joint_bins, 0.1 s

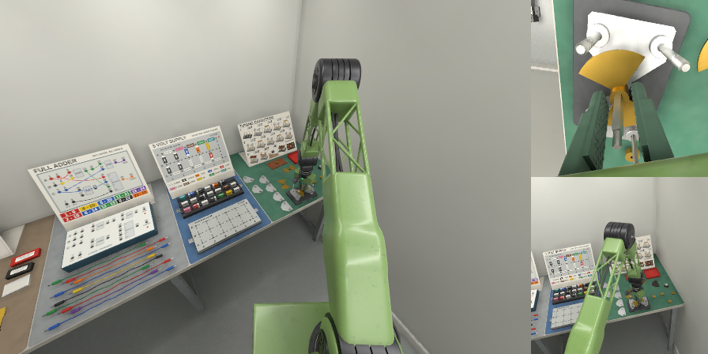R joints 3 57 108 -5 16 -140, 827 -47 43, -1 -2 -100, 62 78 -3, 28. Torso joints 816. Base. Head -1 44. Camera 22 193 919, 72 -1 -69, -2 -100 0

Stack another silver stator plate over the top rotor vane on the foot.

128 126 129 128 129 128 80 128 128 128 128 128 128
